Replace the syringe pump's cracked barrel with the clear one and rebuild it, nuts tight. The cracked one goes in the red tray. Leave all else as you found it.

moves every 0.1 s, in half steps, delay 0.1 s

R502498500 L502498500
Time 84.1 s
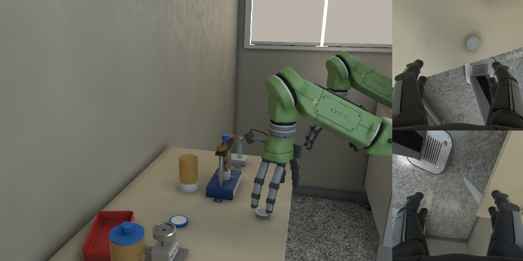C518 R611600528498600498400498505126t518426647i518574647m482574647r482426647e683564515 L550600448499600503560498580126t518574647i518426647m482426647r482574647e622562431

R502494500 L502494500
R502482498e500482500 L502480500e500482500
R502466498e500466500 L502464498e500466500
R502450498e500454500 L502450498e500454500
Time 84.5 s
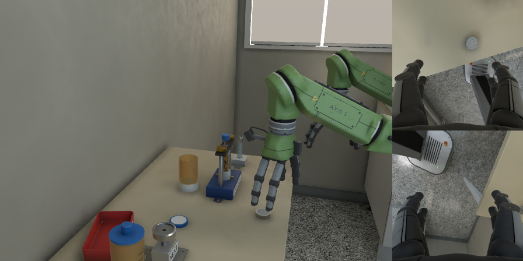C518 R611598528499600498400499505126t518426647i518574647m482574647r482426647e683563515 L550598448500600503560498580126t518574647i518426647m482426647r482574647e622561431

R502446500e498450500 L502446498e500450500
R502448500e498450500 L502448500e500450500
R502452500e500452500 L502452500e500452500
R502456500e500456500 L502456500e500456500
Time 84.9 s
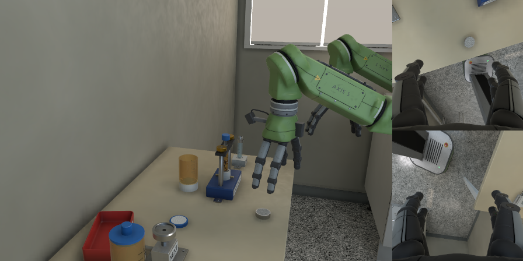C518 R611587528498600498400499505126t518426647i518574647m482574647r482426647e683552515 L550587448499600503560498580126t518574647i518426647m482426647r482574647e622550431

R502466500e500464500 L502464500e500464500
R502482498e502480498 Le502480498
L502494498
hold
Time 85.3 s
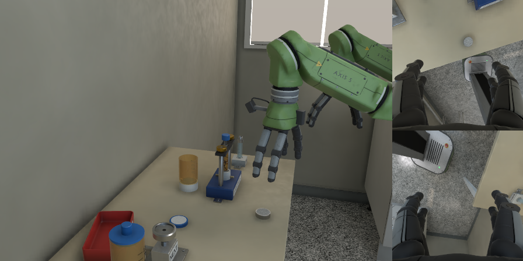C518 R611581528499600498400499505126t518426647i518574647m482574647r482426647e683545515 L550581448500600503560498580126t518574647i518426647m482426647r482574647e622543431

R502498500
hold
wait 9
R490494500502492502500t500502500i500499500m500499500r500501500 L499494506500514502500t500498500i500502500m500502500r500498500
R473488500501478504500t500507500i500493500m500493500r500507500 L493488515501532504500t500493500i500507500m500507500r500493500
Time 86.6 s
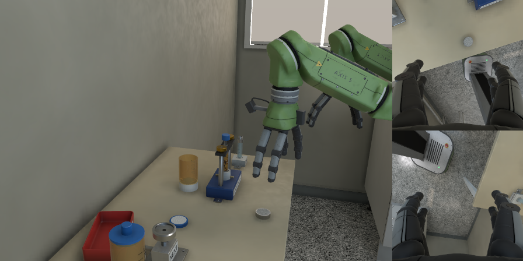C518 R611581528499600498400499505126t518426647i518574647m482574647r482426647e683545515 L550581448500600503560498580126t518574647i518426647m482426647r482574647e622543431

R445478499504458511500t500512500i500488500m500488500r500512500 L487482524501558506500t500488500i500512500m500512500r500488500
R422474500505442513500t500511500i500489500m500489500r500511500 L484478529500576508500t500489500i500511500m500511500r500489500
R412474500509430516500t500509499i500490499m500490499r500510499 L483478531498586510500t500491500i500511500m500511500r500489500
R410478499510426519500t500506500i500489500m500489500r500511500 L486482530498586510500t500494500i500511500m500511500r500489500
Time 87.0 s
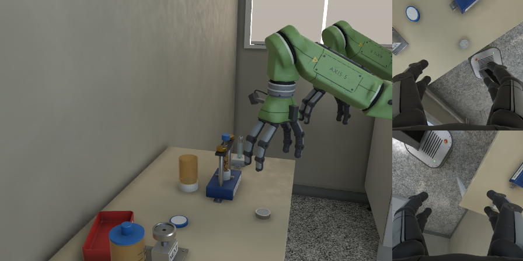C518 R600577528493600500403493478110t518437647i518563647m482563647r482437647e675544516 L547578452497600504585501552109t518563647i518437647m482437647r482563647e619543433

R413484498512426519500t500505500i500489500m500489500r500511500 L490484529498586510500t500495500i500511500m500511500r500489500
R418486499515428517500t500505500i500488500m500488500r500512500 L492486527498584512500t500495500i500511500m500511500r500489500e494500509
R422490500519428516500t500506500i500489497m500489497r500511497 L495488525496582511500t500494500i500511500m500511500r500489500e496496507
R425492498519430516500t500508500i500489493m500489493r500511493e475500501 L497488526494582511500t500492500i500511500m500511500r500489500e494498507
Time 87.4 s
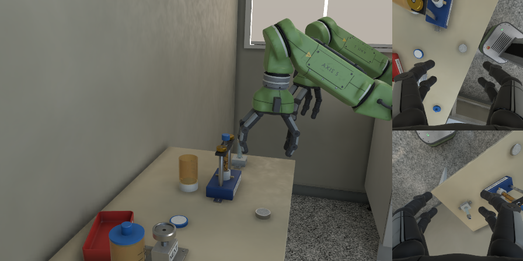C518 R581574528481598501429487431090t518445647i518550647m482550647r482450647e663543517 L544575458492600505599508492090t518555647i518450647m482450647r482550647e616544435

R425494498521432517500t500508500i500488487m500488487r500512487e484496501 L497490526494582511500t500492500i500512500m500512500r500488500e494504509
R426492501521434515500t500509498i500488487m500488487r500512487 L495492523494580511500t500491500i500512500m500512500r500488500e494504507
R441494500518448512500t500509493i500489490m500489490r500511490e477492501 L497494524494578511500t500491500i500512500m500512500r500488500e497502505
R461496500512464509500t500509490i500491495m500491495r500509495 L497494522491578512500t500491500i500512500m500512500r500488500e501500506
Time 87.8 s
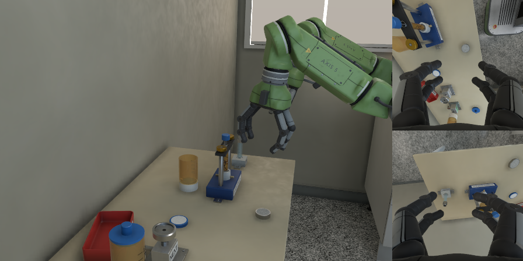C518 R565573528470595503472495404064t518454646i518534635m482534635r482466635e655540518 L542573464488599507577514438067t518546647i518463647m482463647r482537647e616545436

R484498499507482506500t500510487i500497498m500497498r500503498e494496501 L499494522491578512500t500490500i500512500m500512500r500488500e499502506
R498498500t500511490i500497500m500497500r500503500 L501494523489576512500t500488500i500513500m500513500r500487500e499502506
Rt500509494i500498500m500498500r500502500 L501494523489576512500t500488500i500506500m500506500r500494500
Rt500507498 L500496520489576512500t500487500i500506500m500506500r500494500
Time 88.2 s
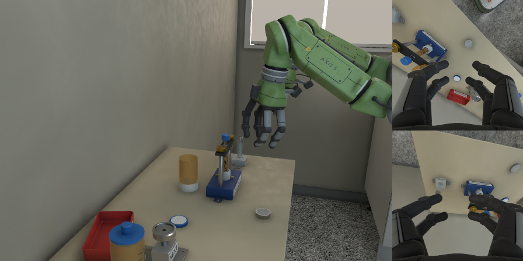C518 R559572528466594504489500401044t518468633i518527630m482527630r482473630e653539518 L541572469484598508530513406040t518534647i518477647m482477647r482523647e616545438

Rt500501502i500490496m500490496r500510496 L498496520487576512500t500488500e496508507
Rt500494502i500499500m500499500r500501500 L497496522487572514500t500490497i500518494m500518494r500482494
Rt500500499i500501501m500501501r500499501 L500496518490558510500t500498500i500501500m500501500r500499500
Rt500504498 L501498513492542507500t500499500
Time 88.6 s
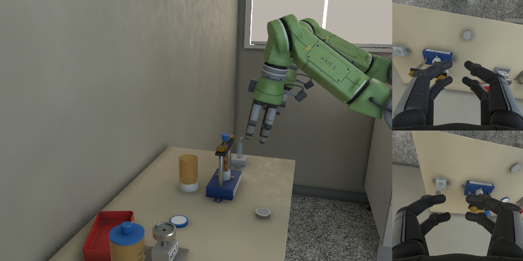C518 R559572528466594504488500401034t518471633i518521629m482521629r482479629e653539518 L540571473480598509476504403018t518518647i518485646m482485646r482515646e615547439

L503496505497522505500t500500501i500493502m500493502
Ri500501500m500501500r500499500 L504498501500508502500
Lr500501500
hold
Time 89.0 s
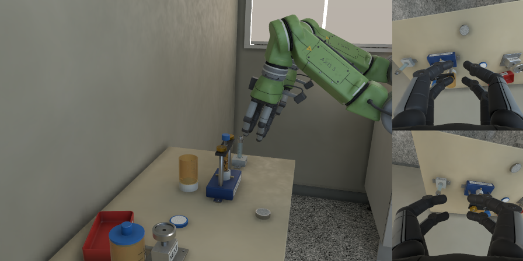C518 R559572528466594504488500401034t518475631i518525631m482525631r482475631e653539518 L540571475478597510457500410018t518517646i518484646m482484646r482517647e615548440

hold
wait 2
R504498499 L504498499
hold
hold
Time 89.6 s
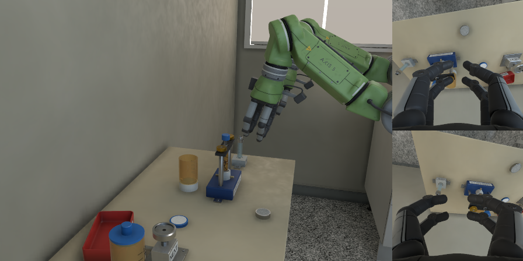C518 R559572528466594504488500401034t518475631i518525631m482525631r482475631e653539518 L540571475479597510457500410018t518517646i518483646m482483646r482517647e615548440

R504498501
hold
B502503500
B508512500
B516525500
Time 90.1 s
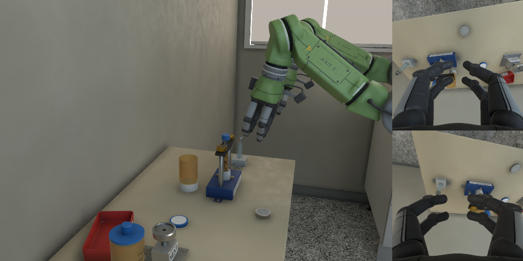C518 R559572528466594504488500401034t518475631i518525631m482525631r482475631e653539518 L540571475478597510457500410018t518517646i518483646m482483646r482517647e614548439

B524537500
B530546501
L488506491 B533550501
B532549501
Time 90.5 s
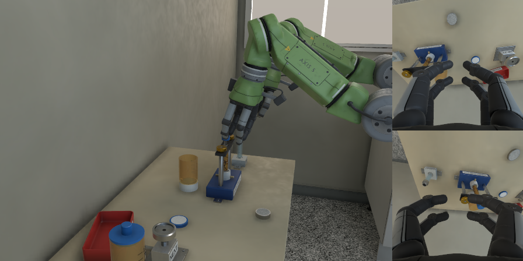C518 R542572519465594504489500401034t518475631i518525631m482525631r482475631e638539510 L523571465478597510457500410018t518517646i518483646m482483646r482517647e599548432

B528544501
B523535500
B515523500
B507510500
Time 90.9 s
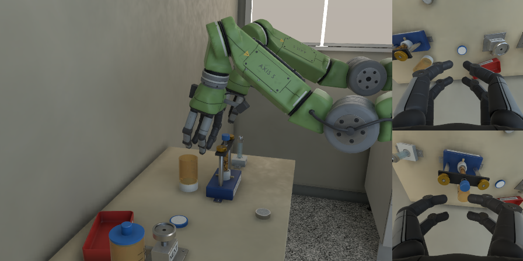C518 R521572509466594504489500401034t518475631i518525631m482525631r482475631e618539500 L503572455479597511457501410018t518517646i518483646m482483646r482517647e580548421

hold
hold
hold
hold
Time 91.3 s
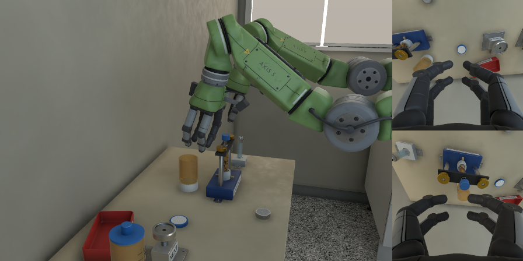C518 R522572509465594504489500401034t518475631i518525631m482525631r482475631e616539498 L504571456478597510457500410018t518517646i518483646m482483646r482517647e578548420

hold
hold
hold
hold
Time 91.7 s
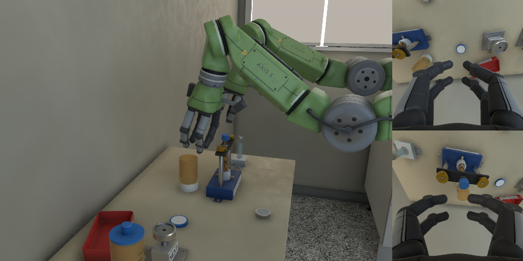C518 R521572508466594504489500401034t518475631i518525631m482525631r482475631e615539498 L502571455479597510457500410018t518517646i518483646m482483646r482517647e577548420

hold
hold
R499514494500498500500
R493532484500496500500
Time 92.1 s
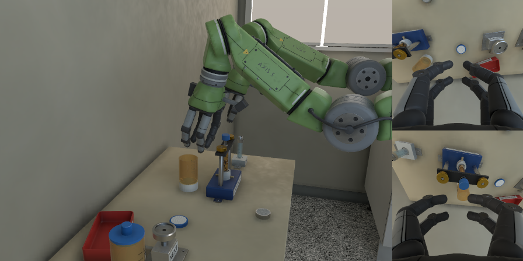C518 R521572509466594504489500401034t518475631i518525631m482525631r482475631e615539498 L503571455479597510457500410018t518517646i518483646m482483646r482517647e577548420

R490544479500496500500
R494546482500496500500
R498540489
R503530497
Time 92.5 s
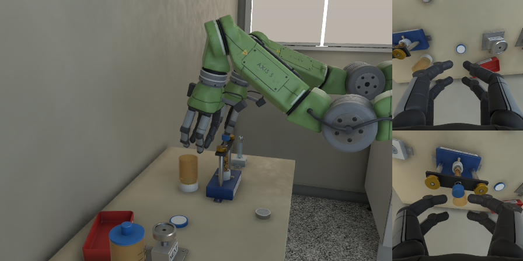C518 R519581505466594503492500400034t518475631i518525631m482525631r482475631e615542497 L502571455479597510457500410018t518517646i518483646m482483646r482517647e577548420

R504516501
R504506501
hold
Rt500503500i500497500m500497500r500503500
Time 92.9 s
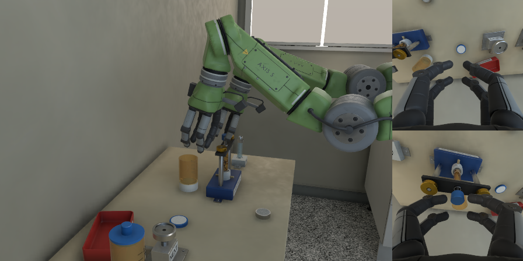C518 R519585505466594503492500400034t518475631i518525631m482525631r482475631e615544497 L503571455479597510457500410018t518517646i518483646m482483646r482517647e577548420

Rt500505500i500495500m500495500r500505500
Ri500495500m500495500r500505500
Rt500503500i500495500m500495500r500505500
Rt500502500i500495500m500495500r500505500
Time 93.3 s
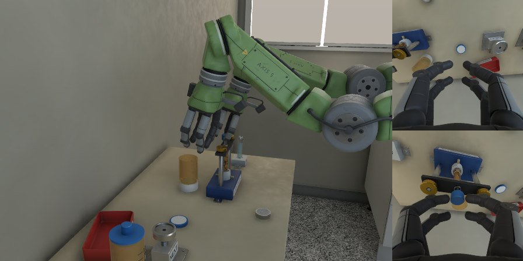C518 R519585505466594503492500400025t518480631i518520631m482520631r482480631e615544497 L503571455479597510457500410018t518517646i518483646m482483646r482517647e577548420

Rt500502500i500495500m500495500r500505500
Rt500503500i500495500m500495500r500505500
Rt500498500i500501500m500495500r500505500
Ri500501499m500495500r500505500
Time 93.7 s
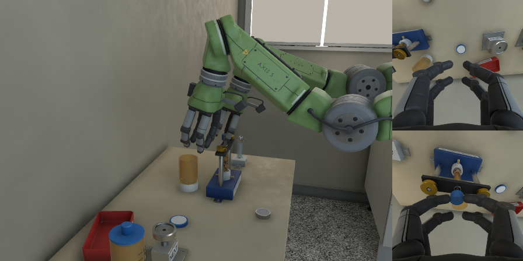C518 R519585505466594503492500400020t518481631i518517631m482515631r482485631e615544497 L503571455479597510457500410018t518517646i518483646m482483646r482517647e577548420

Ri500501499m500495500r500505500
Rm500495500r500505500
Rm500495500r500505500
Rm500495500r500505500
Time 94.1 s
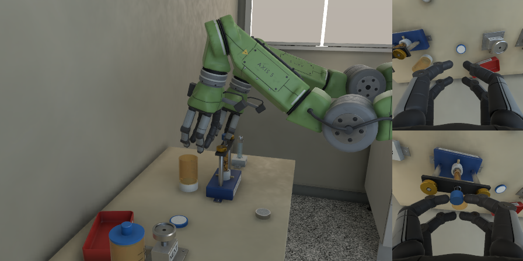C518 R519585505466594503492500400024t518479631i518518630m482509631r482491631e615544497 L503571455479597510457500410018t518517646i518483646m482483646r482517647e577548420

Rt500505499i500497499m500497498r500503498
Rt500511496i500488495m500490494r500510494
Rt500507500i500495500m500497500r500503500
Rt500505498i500493497m500493497r500507497
